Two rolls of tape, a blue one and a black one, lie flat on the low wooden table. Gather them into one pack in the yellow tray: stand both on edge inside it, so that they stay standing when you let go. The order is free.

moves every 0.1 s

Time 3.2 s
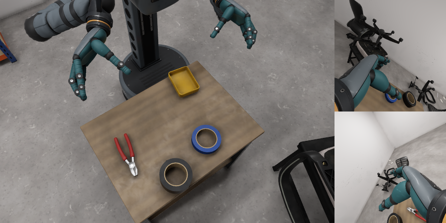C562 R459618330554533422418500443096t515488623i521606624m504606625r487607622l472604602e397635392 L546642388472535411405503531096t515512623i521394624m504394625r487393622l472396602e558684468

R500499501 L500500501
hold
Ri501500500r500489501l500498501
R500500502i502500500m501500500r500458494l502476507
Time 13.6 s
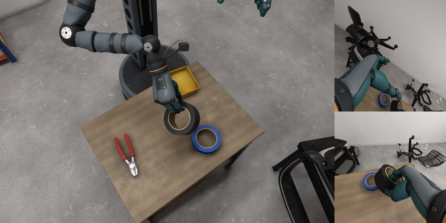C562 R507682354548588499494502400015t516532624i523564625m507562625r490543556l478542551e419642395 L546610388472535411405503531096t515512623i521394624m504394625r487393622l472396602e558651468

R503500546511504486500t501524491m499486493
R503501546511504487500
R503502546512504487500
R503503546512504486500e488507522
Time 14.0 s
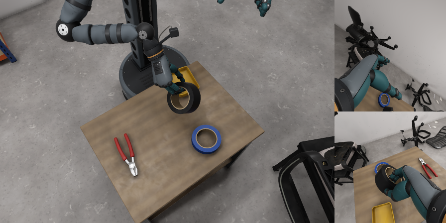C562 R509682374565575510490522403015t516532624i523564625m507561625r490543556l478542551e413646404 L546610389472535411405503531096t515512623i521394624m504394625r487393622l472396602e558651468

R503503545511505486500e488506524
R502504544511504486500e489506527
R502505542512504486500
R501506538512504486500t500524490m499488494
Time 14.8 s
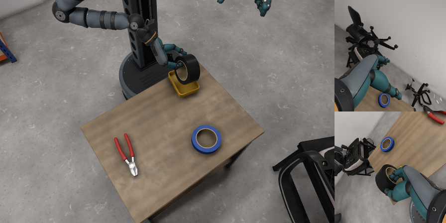C562 R511687407591535520495559419015t516532624i523564625m506561624r490543556l478542551e403649430 L546610389472535411405503531096t515512623i521394624m504394625r487393622l472396602e558651468

R499513513510503488500
R499508507506502492500
hold
L500500501
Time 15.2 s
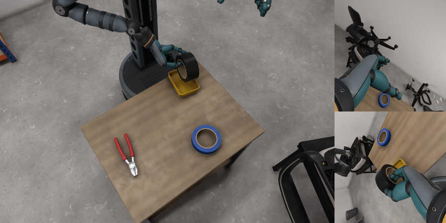C562 R511690411596522519500567426015t516532624i523564625m506561624r490543556l478542551e402649436 L546610389472535411405503531096t515512623i521394624m504394625r487393622l472396602e558651468

Rt499524491i499487496m499489496
R500500500500500500500
R500505497501501498500
R500509495502502496500
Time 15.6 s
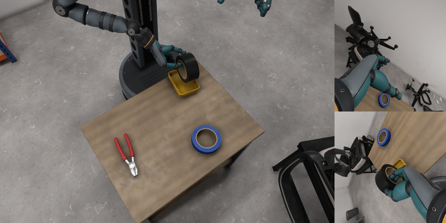C562 R511691410596521519500568426015t515532624i523563625m506561625r490543556l478542551e402649436 L546610389472535411405503531096t515512623i521394624m504394625r487393622l472396602e558652468

R500511495501502496500
R501512498
R501511500
R501510501
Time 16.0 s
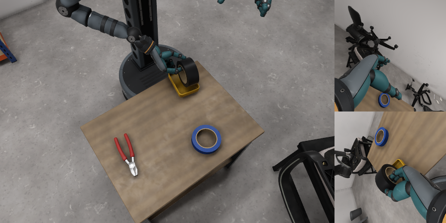C562 R511696409597517518501568427015t515532624i523563625m505561625r490543556l478542551e404651437 L546610389472535411405503531096t515512623i521394624m504394625r487393622l472396602e558652468

R501509501
R500507501
R500503501
hold
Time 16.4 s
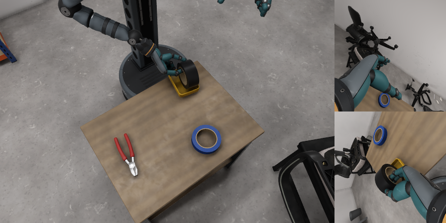C562 R512699409597517518501568427015t515531624i523563625m505561625r490543556l478542551e406652438 L546610389472535411405503531096t515512623i521394624m504394625r487393622l472396602e558652468

hold
Rt500513496i500494498m500494498
Rt500501500i500501500m500499500
Rt500499500m500501500
Rt500499500i500502500m500502500
Rt500499500i500502500m500502500
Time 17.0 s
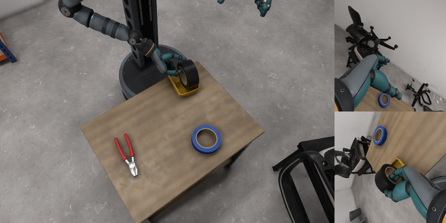C562 R512699409597517518501568427020t515529624i523565625m506563625r490543556l478542551e406652438 L546610389472535411405503531096t515512623i521394624m504394625r487393622l472396602e558652468

Rt500498500i500503500m500503500
Rt500494500i500506500m500507500r500498504l500499503
Rt500494500i500505500
Rt500496500i500503500r500498507l501498506
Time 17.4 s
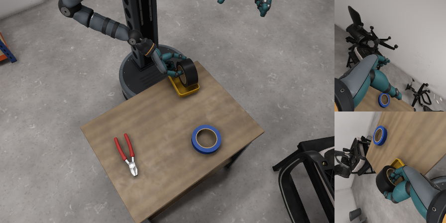C562 R512699409597517517501568427032t514523624i523570625m506569625r490541559l478540554e406652438 L546610389472535411405503531096t515512623i521394624m504394625r487393622l472396602e558652468

Rr500500504
Rt501500500m501501500r500500504l500500503
Rl500500502
Rr500500502
hold
Rr500499501l501500501
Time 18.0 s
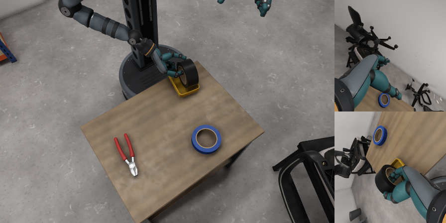C562 R512699409597517517501568427033t515523624i523571625m507571625r490541565l478539558e406652438 L546610389472535411405503531096t515512623i521394624m504394625r487393622l472396602e558652468

R494500498t500499500i500501500m500501500r500499501
R484500493
R478497490498499502500
R477493489496498504500e482482483
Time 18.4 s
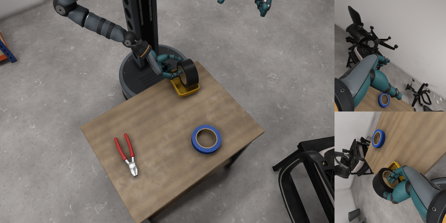C562 R506699406597519518500567426034t515522624i523571625m507572625r490540565l479539559e402649436 L546610389472535411405503531096t515512623i521394624m504394625r487393622l472396602e558652468

R483489490493496507500e485483480
R493486492489494509500e491488481
R500485493488493510500
R503484492488493511500
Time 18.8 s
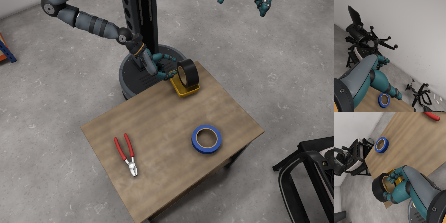C562 R501694402592534522499556417035t515522624i523571625m507572625r490540566l479539559e397642427 L546610389472535411405503531096t515512623i521394624m504394625r487393622l472396602e558652468

R505484490488493511500
R507485488488493511500
R508486486488494511500
R509486483488494511500
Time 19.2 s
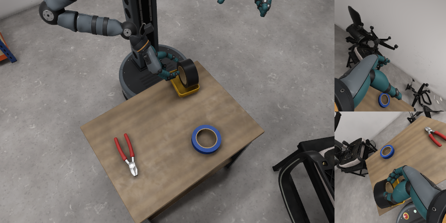C562 R504688396582553523499540408035t515522624i523571625m507572625r490540566l479539559e399641416 L546611388472535411405503531096t515512623i521394624m504394625r487393622l472396602e558652468

R511488481488493511500
R512490479488493511500
R513492477488493511500
R514494475488493511500
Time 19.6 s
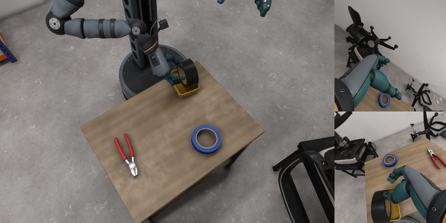C562 R508684386569570519504522403035t515522624i523571625m507572625r490540566l479539559e407643406 L546610388472535411405503531096t515512623i521394624m504394625r487393622l472396602e558652468

R514497473487493510500e523503479
R515499472487493510500
R515502471488494511500
R516505470488494511500
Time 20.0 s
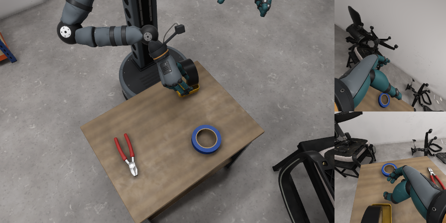C562 R515685373554583511512505401035t515522624i523571625m507572625r490540566l479539559e418645398 L546610388472535411405503531096t515512623i521394624m504394625r487393622l472396602e558652468

R516508471488493511500
R515510471488493511500
R514513472487494511500
R514516474487494511500e525501492
